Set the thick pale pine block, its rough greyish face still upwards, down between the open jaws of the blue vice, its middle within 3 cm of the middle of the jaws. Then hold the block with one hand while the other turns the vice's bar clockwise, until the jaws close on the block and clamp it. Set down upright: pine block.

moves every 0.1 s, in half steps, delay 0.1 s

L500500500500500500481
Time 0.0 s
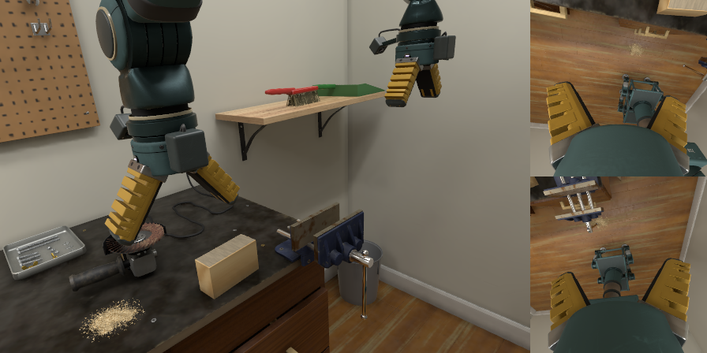C519 R568522402500600500575500566088e638440369 L474540334500600500575500566087e526451280

L501504507500508500500
L500508520500522500500
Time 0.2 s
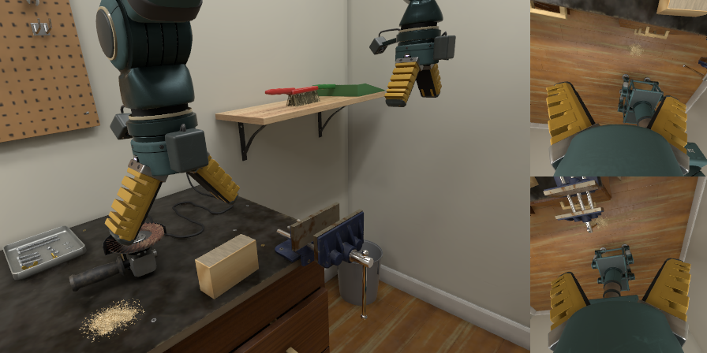C519 R568522402500600500575500566088e638440369 L474540334500600500576500565087e526451280

L499514537500532500500
L500518550500536500500
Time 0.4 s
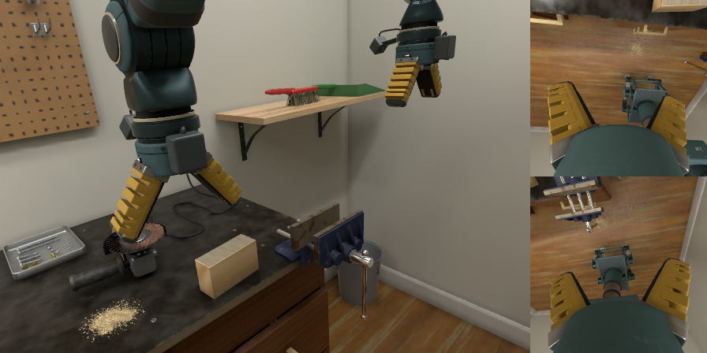C519 R568522402500600500575500566087e638440369 L474541337500600500582500557079e525451281

L501522559500538500500
L502524562500538500500
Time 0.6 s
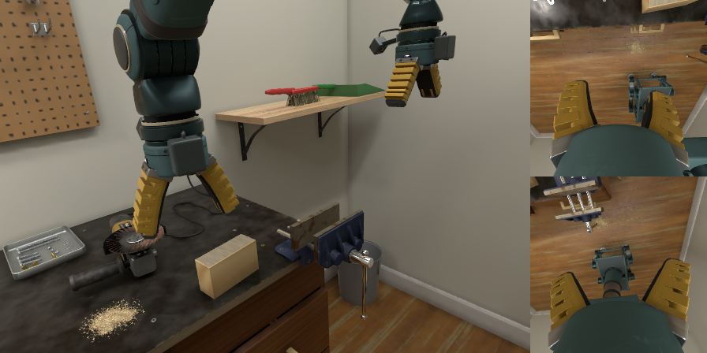C519 R568522402500600500575500566087e638440369 L474543342500600500589500546069e523454284

L501524559500536500500
L501526559500538500500
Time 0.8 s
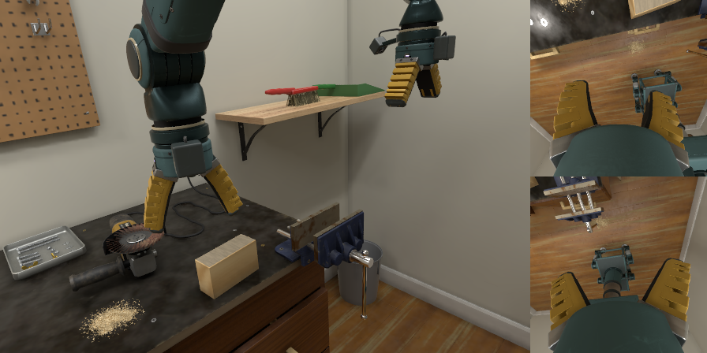C519 R568522402500600500575500566087e638440369 L475545349500600500594500533069e521458288

L501526559502536501500
L503526560502536501500
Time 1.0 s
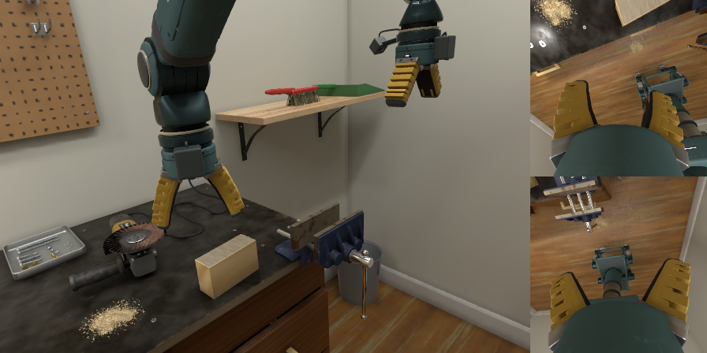C519 R568522402500600500575500566087e638440369 L475548355500600500598500519069e520462293

L502526557500536500500
L502526557500536500500
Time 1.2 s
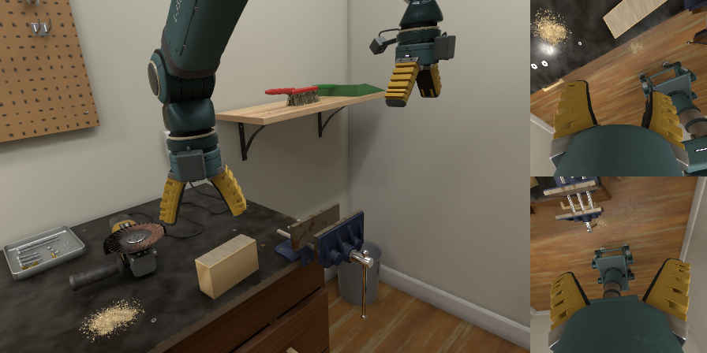C519 R568522402500600500575500566087e638440369 L475551362500600500600500506069e518466297

L502528557502538501500
L502530557502538501500
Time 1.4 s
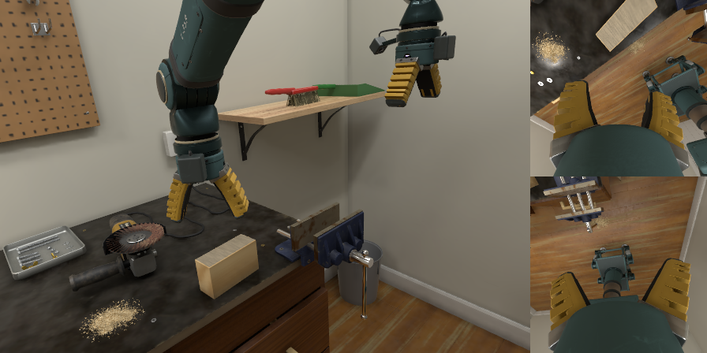C519 R568522402500600500575500566087e638440369 L475554368501600500600499493069e517471301

L502534557500538500500
L500536555499536502500
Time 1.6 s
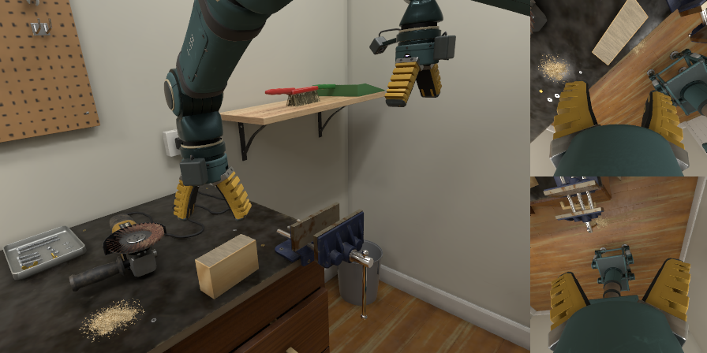C519 R568522402500600500575500566087e638440369 L475557374501600500598500478069e517476306

L501536553501536503500
L502538551502538501500
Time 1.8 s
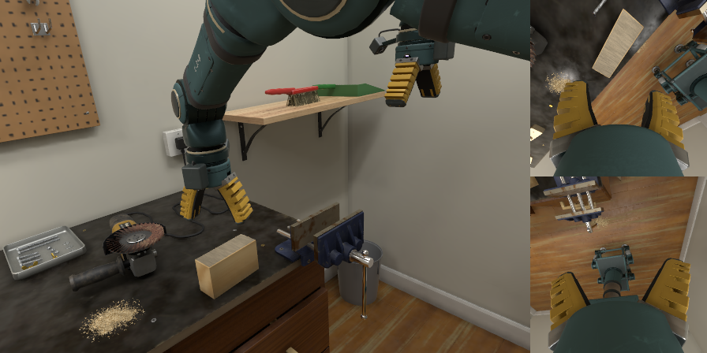C519 R568522402500600500575500566087e638440369 L475561380500600500594500465069e517482311

L502540542500536500500
L500540535500536500500
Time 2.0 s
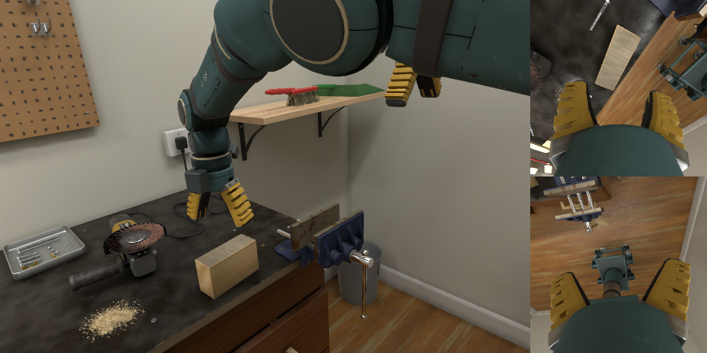C519 R568522402500600500575500566087e638440369 L475565385500600500588500452069e517488315

L499534523500534500500
L499530513502530501500
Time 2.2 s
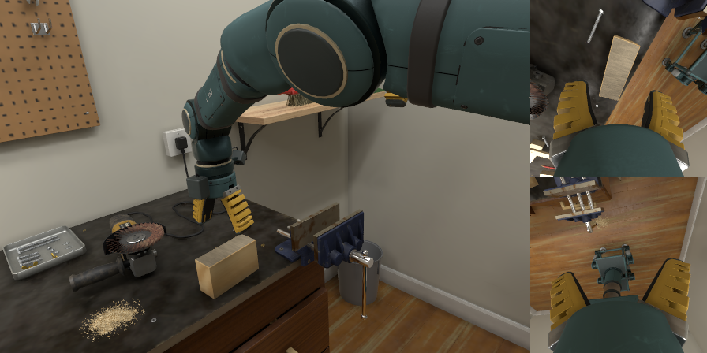C519 R568522402500600500575500566087e638440369 L475569388500600500581500441069e517495319

L500520504502520501500
L499512502
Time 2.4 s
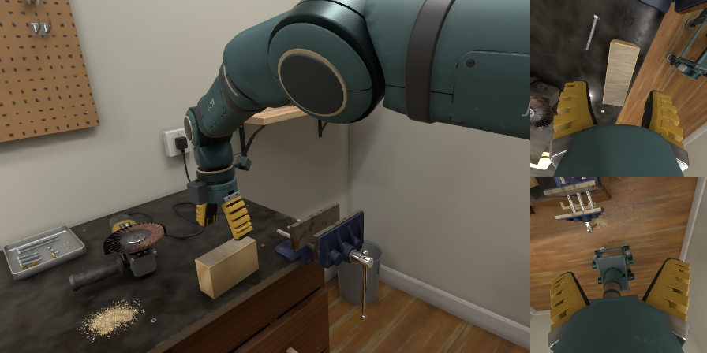C519 R568522402500600500575500566087e638440369 L475572389500600500574500433069e518498320

L499504502
hold
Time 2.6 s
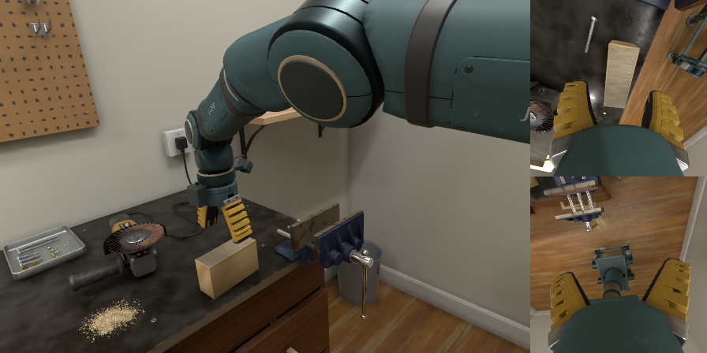C519 R568522402500600500575500566087e638440369 L475573390500600500573500431069e517499320

hold
L500504500
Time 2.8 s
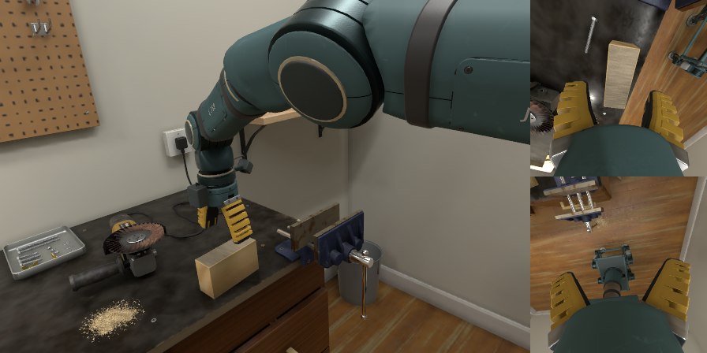C519 R568522402500600500575500566087e638440369 L475573390500600500573500432069e518499320

L500518500
L498532499
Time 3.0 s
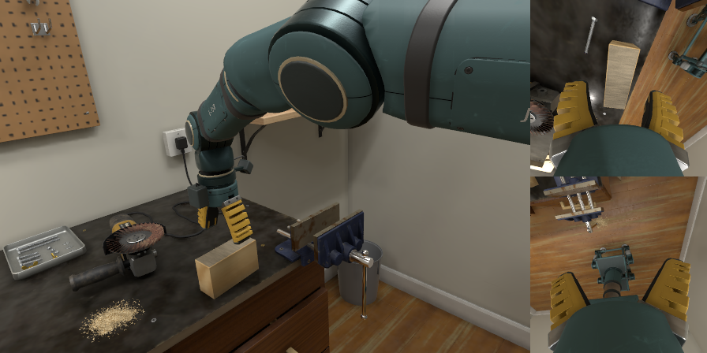C519 R568522402500600500575500566087e638440369 L475574390500600500573500432069e518500320

L498540499
L500542500
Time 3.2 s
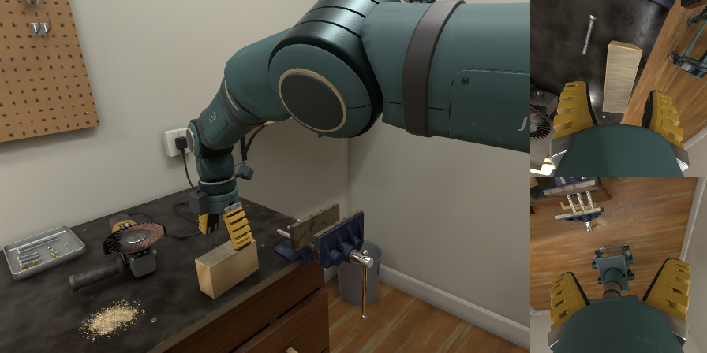C519 R568522402500600500575500566087e638440369 L475578389500600500573500432069e517502321

L500532500
L500520500
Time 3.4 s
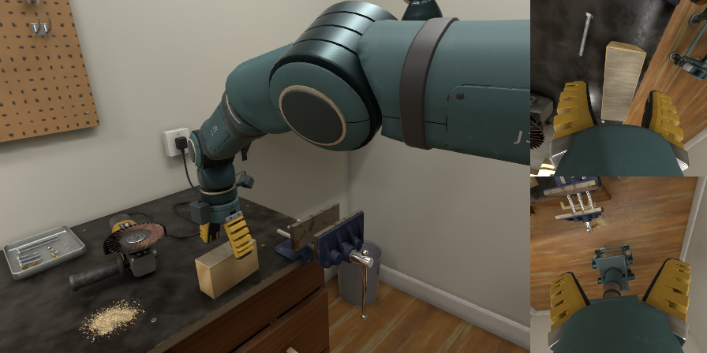C519 R568522402500600500575500566087e638440369 L475582389500600500573500432069e517505322

L500510500
hold
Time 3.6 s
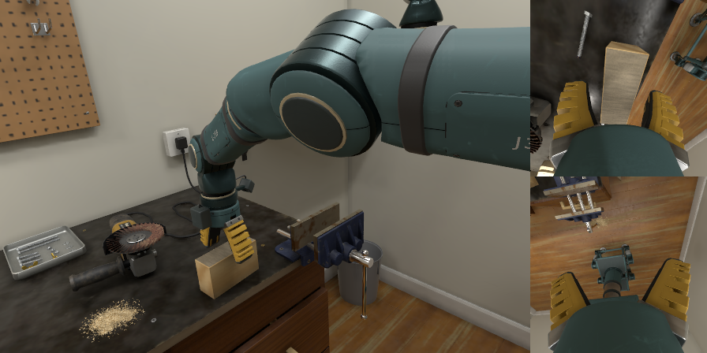C519 R568522402500600500575500566087e638440369 L475584389500600500573500432069e517506322

hold
L500500500500500500460
L500500500500500500460
L500500500500500500460
hold
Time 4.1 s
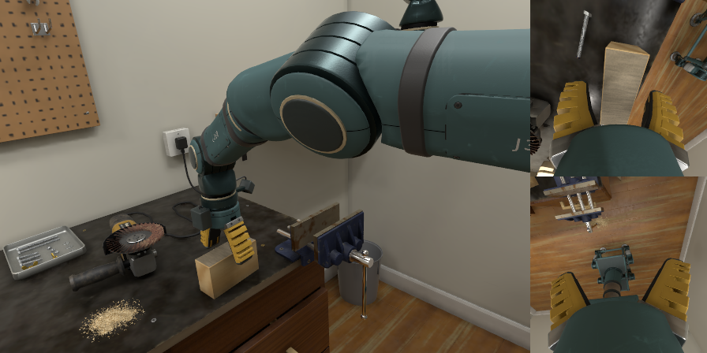C519 R568522402500600500575500566087e638440369 L475584389500600500573500432069e517506322

hold
L500500500500500500460
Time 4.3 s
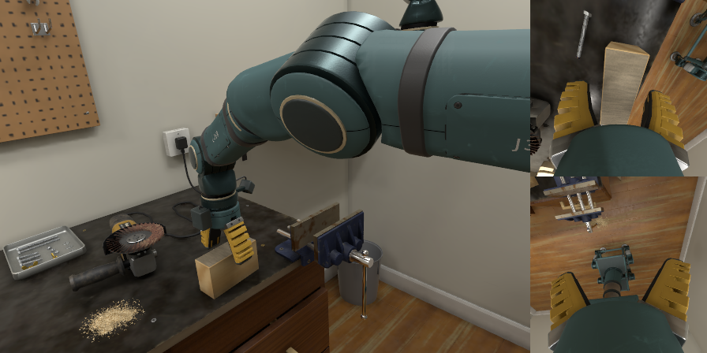C519 R568522402500600500575500566087e638440369 L475584389500600500573500432061e517506322

L500500500500500500460
L500500500500500500490
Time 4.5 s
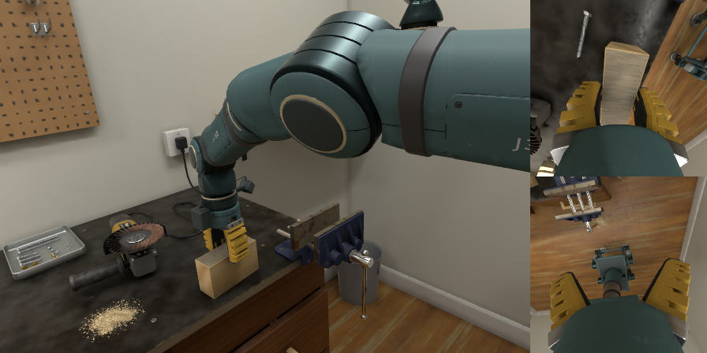C519 R568522402500600500575500566087e638440369 L475584389500600500573500432043e517506322

L500500500500500500490
L500490500500500500490
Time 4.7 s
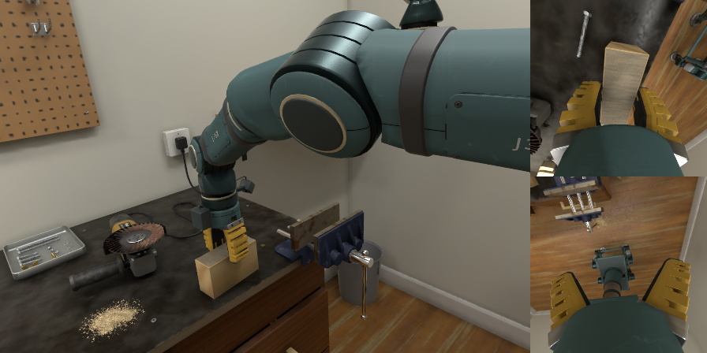C519 R568522402500600500575500566087e638440369 L475584389500600500573500432043e517506322

L500474500
L500444500
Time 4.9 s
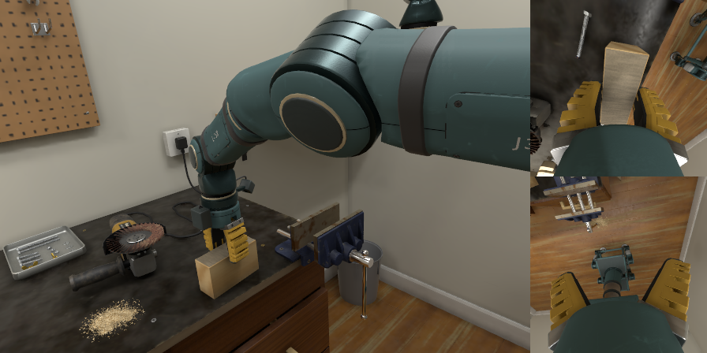C519 R568522402500600500575500566087e638440369 L475584389500600500573500432043e517506322

L500418500
L500408500
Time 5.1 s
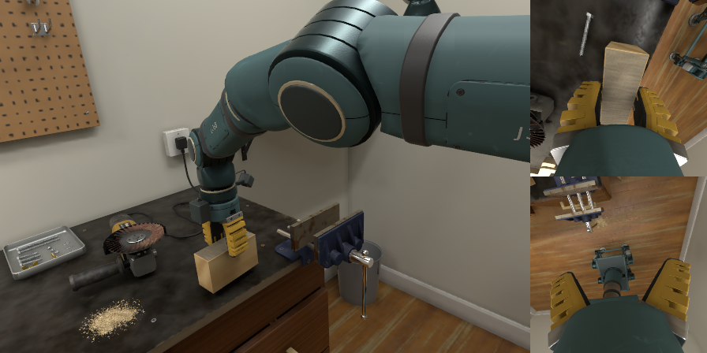C519 R568522402500600500575500566087e638440369 L475578389500600500573500432042e517502321

L500414500
L500430500
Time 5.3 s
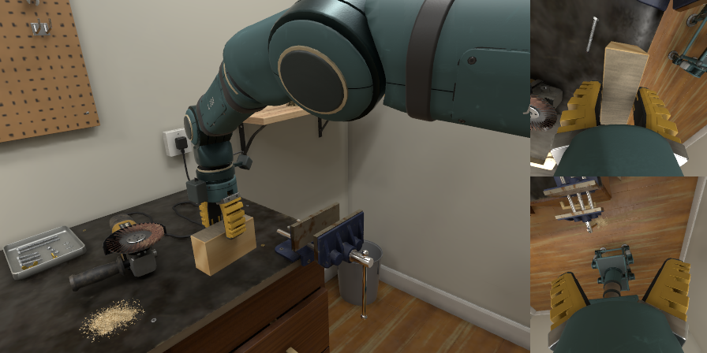C519 R568522402500600500575500566087e638440369 L475569389500600500573501432042e518497320

L500452500
L500476500
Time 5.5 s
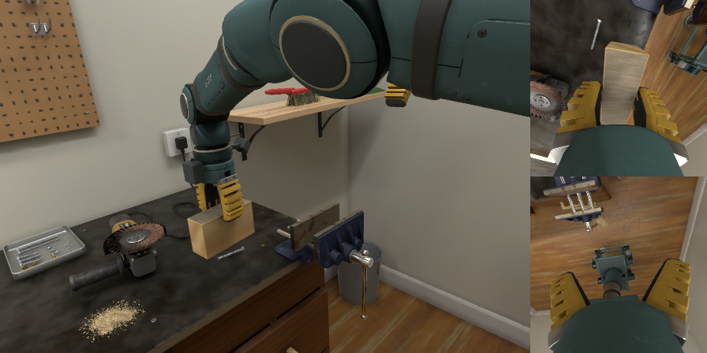C519 R568522402500600500575500566087e638440369 L475561389500600500573500432042e518493319

L499492502
hold
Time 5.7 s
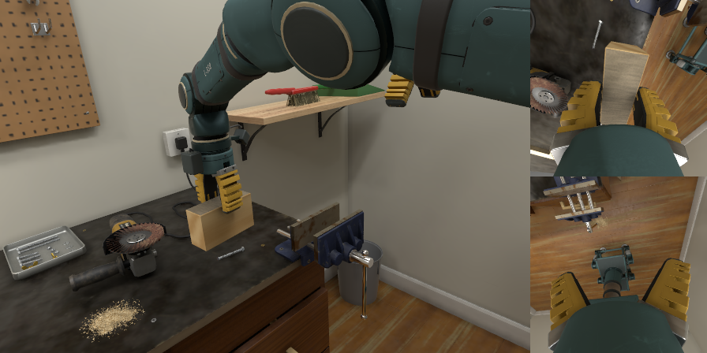C519 R568522402500600500575500566087e638440369 L475558389500600500573500432042e519491319

L500500500
R501504498499500502460 L503498499
